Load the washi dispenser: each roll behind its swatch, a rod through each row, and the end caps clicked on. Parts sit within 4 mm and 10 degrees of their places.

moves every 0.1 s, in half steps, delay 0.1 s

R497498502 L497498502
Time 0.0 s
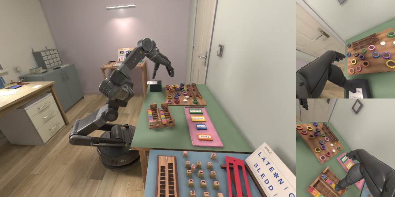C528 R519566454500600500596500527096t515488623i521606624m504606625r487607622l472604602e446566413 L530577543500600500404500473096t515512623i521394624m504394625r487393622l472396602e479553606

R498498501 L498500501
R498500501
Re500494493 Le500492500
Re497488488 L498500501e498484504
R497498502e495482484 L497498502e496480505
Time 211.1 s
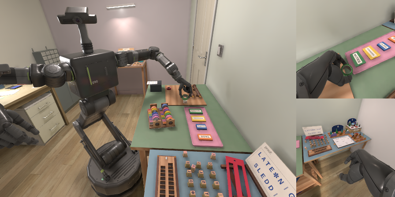C528 R411563322538588527557500418021t515521625i515572625m506543575r490540566l479539560e310524368 L558610463493597476401496511024t515480624i514428625m506455562r490458556l478458551e513545549

L426492454541494498500
L427492456539494499500
L426494457540494500500
L426494457540494500500e545484372
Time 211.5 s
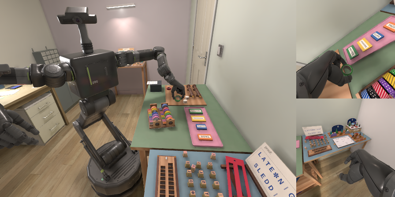C528 R411563322538588527557500418021t515521625i515572625m506543575r490540566l479539560e310524368 L543608455496600503400496505024t515480624i514428625m506455562r490458556l478458551e523544530

L425494455542494499500e537482361
L425494455541494498500e525476352
L425494455542494499500e511468349
L426494457539494499500e494458343
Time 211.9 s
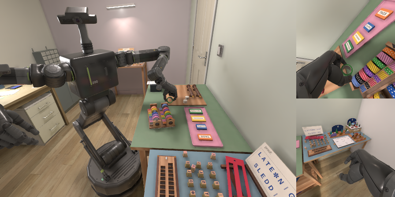C528 R411564322538588527557500418021t515521625i515572625m506543575r490540566l479539560e310524368 L528607447497595530400497499024t515480624i514428625m506455562r490458556l478458551e529539500

L426494457539494499500e476458342
L423498456539494499500e462460346
L427508459538494500500e450470357
L435524465531496500500e442482371
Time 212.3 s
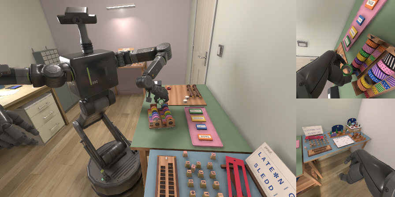C528 R411564322538588527557500418021t515521625i515572625m506543575r490540566l479539560e310524368 L514606440496585552400499495024t515480624i514428625m506455562r490458556l478458551e524533477

L458536479519498500500e456496412
L483536492507498500500e475506452
L498524501e492510484
hold
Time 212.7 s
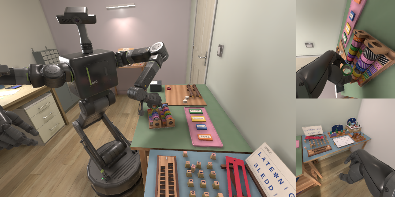C528 R411564322538588527557500418021t515521625i515572625m506543575r490540566l479539560e310524368 L505612435495576565400501492024t515480624i514428625m506455562r490458556l478458551e516531458

hold
hold
hold
hold
